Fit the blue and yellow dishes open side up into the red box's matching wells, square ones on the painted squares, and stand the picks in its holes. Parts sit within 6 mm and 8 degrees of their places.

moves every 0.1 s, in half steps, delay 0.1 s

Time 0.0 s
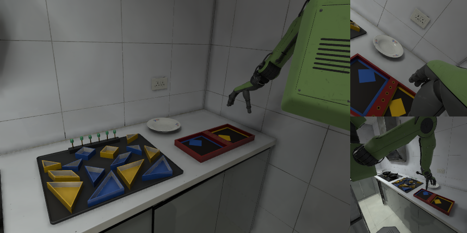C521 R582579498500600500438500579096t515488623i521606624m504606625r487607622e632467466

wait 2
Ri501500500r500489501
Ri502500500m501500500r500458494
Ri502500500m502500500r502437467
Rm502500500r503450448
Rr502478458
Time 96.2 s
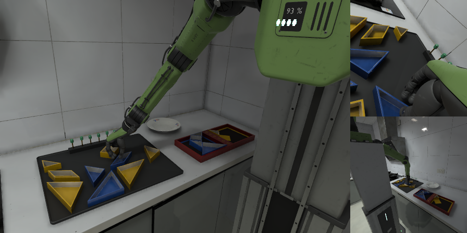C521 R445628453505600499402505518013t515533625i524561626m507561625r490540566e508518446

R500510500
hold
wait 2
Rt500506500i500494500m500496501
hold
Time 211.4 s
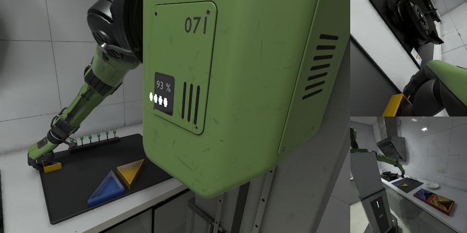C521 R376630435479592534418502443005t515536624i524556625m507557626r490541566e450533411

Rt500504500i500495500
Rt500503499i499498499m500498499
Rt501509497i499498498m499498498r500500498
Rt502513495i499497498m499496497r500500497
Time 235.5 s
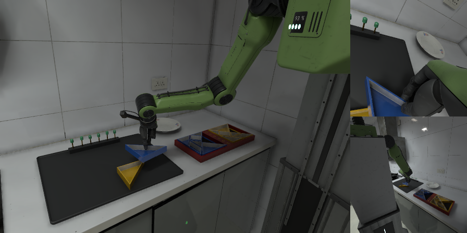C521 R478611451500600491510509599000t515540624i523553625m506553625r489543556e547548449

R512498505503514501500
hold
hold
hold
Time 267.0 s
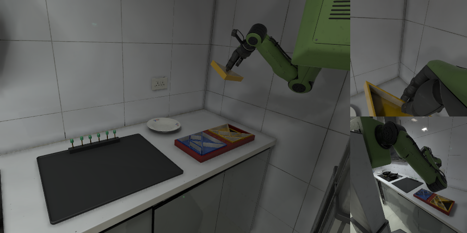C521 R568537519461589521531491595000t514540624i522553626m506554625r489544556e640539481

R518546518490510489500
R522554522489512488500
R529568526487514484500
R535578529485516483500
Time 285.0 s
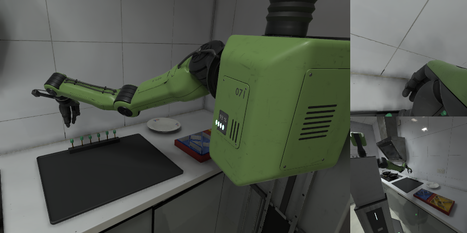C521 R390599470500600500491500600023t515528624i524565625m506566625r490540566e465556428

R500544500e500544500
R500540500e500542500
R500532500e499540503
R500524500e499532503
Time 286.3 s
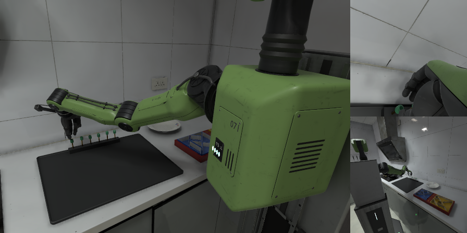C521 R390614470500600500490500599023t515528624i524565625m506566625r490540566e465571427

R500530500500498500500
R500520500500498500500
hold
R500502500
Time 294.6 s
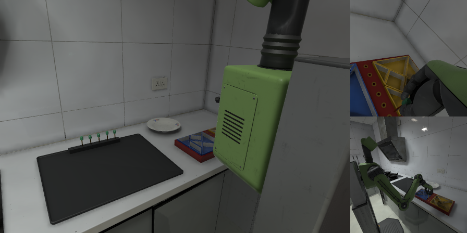C521 R576605498500600500534500594006t516536624i524557625m507556626r490543556e604601428

R498500501500500500500
R500500500
hold
hold
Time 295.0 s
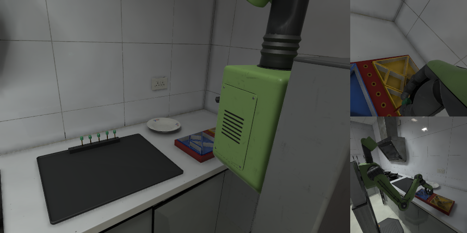C521 R576605498500600500534500594006t516536624i524557625m507556626r490543556e604601428

R502510499
R501520497500502500500
R503526496
R503524496501502502500
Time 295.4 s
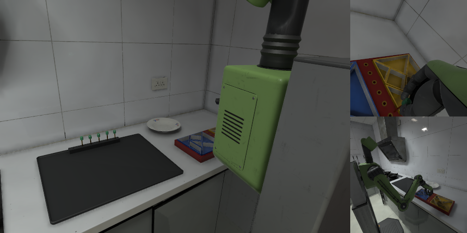C521 R576608498500600500534500594006t516536624i524557625m507556626r490543556e605601427

R501518497
R499512498
R500508500
R500508500
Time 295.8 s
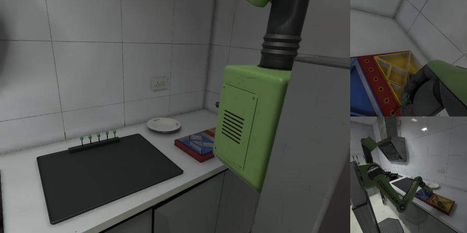C521 R576611497499600500535500594006t516536624i524557625m507556626r490543556e606603424

R500510500
R500512500500500500500
R500512500
R500512500
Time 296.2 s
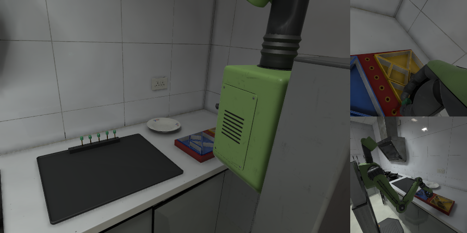C521 R576614498498600500535500594006t516536624i524557625m507556626r490543556e606603423

R500512500
R502510499
R504508498
R504508500
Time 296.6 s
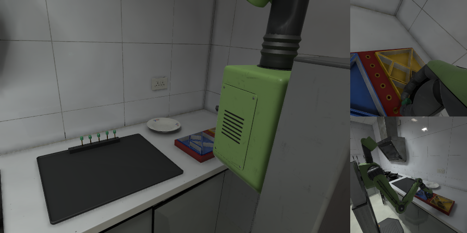C521 R577616497498600500535501594006t516536624i524557625m507556626r490543556e607604422

R504508500
R502508499
Rt500507498i499496499m499496498
Rt500506498i499497499m499497498
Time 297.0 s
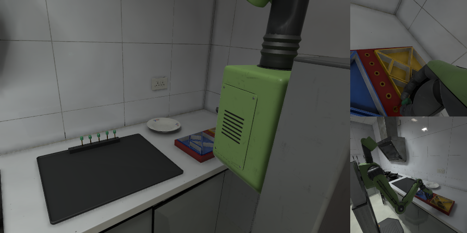C521 R577618497499600500535500594006t516536624i524557625m507556626r490543556e608604421

R500500500r500500501
Ri499496499
Rt500504499i499497499m500498499
R500500500t500501500i500499500m500499500
Rt500499500i500501500m500501500r500500499
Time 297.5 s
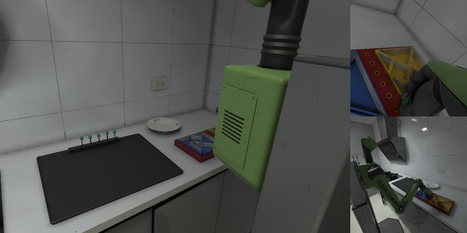C521 R577618497498600500535500594006t516535624i524558625m506555625r490543557e608604421

Rt500498500i500502500m500502500
Rt500497500i500504500m500504500
Rt500496500i500504500m500505500
Rt500495500i500505500m500507500r500498504
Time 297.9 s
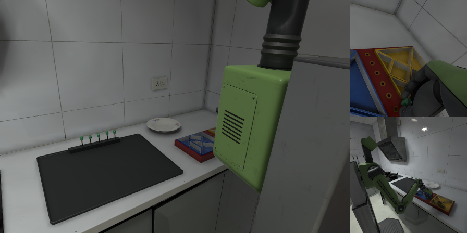C521 R577618497499600500535500594012t515533624i524561626m506559625r490543556e608604421

Rm500506500r500499505
Rr500499505
Rr500499505
Rr500499505
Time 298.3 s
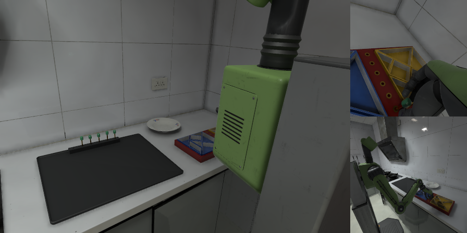C521 R577618497499600500535500594022t515529624i524565626m506565625r490541562e608604421

Rr500499504
R500498500
R500490500
R497480499
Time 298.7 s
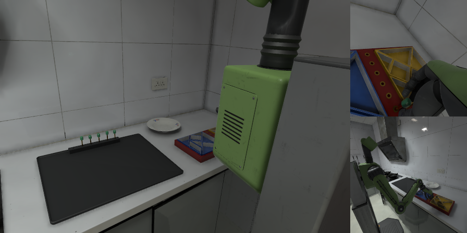C521 R577617497499600500535500594022t515528624i524565626m506565625r490540566e608604421

R497468499501500497500
R499460503
R502460526500498496500
R502470553497498495500
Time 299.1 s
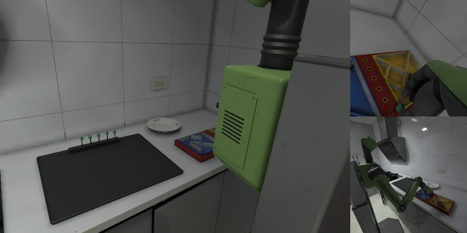C521 R577611498500600501535499594022t515528624i524565626m506565625r490540566e607603424

R502482580493496495500
R501494596491494496500
R499508606491490496500
R499520610492488497500
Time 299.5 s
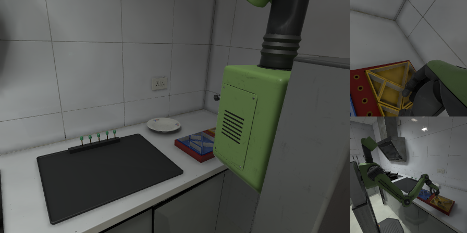C521 R578608515503600495531503595022t515528624i524565626m506565625r490540566e600596435

R496526612496488500500
R494524608501488502500
R493514598506490504500
R491500585512492505500
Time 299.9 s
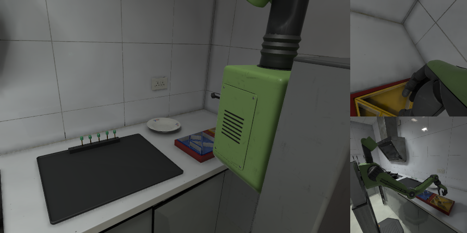C521 R576612540503600493522506597022t515528624i524565626m506565625r490540566e589581450

R493492566512494505500
R495488547512496505500
R497492526
R498496510
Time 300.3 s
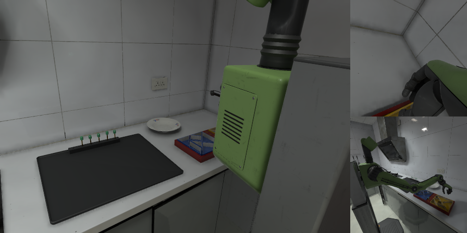C521 R575611550500600499519501598022t515528624i524565626m506565625r490540566e586574455

hold
hold
hold
B500500505
B500500514
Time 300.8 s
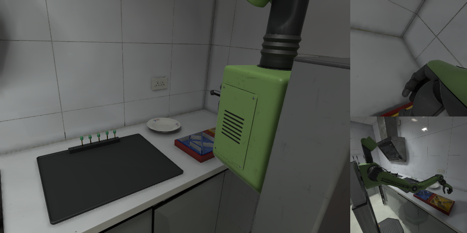C521 R575610551500600500519500598022t515528624i524565626m506565625r490540566e586574455

B500500525
R497500499 B500500536
R496500500 B500500545
B500500554
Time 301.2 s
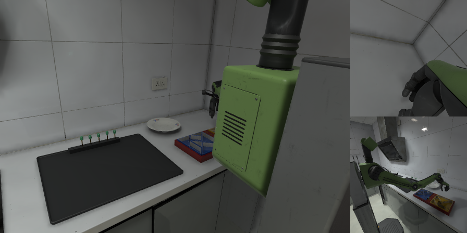C521 R558611552500600500511500599022t515528624i524565626m506565625r490540566e579574457

B500500561
R499498498 B500500568
B500500574
R497500499 B500500578
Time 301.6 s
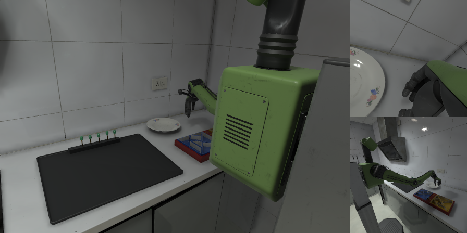C521 R515610548500600500490500600022t515528624i524565626m506565625r490540566e553574459

B500500582
B500500584
B500500585
B500500583
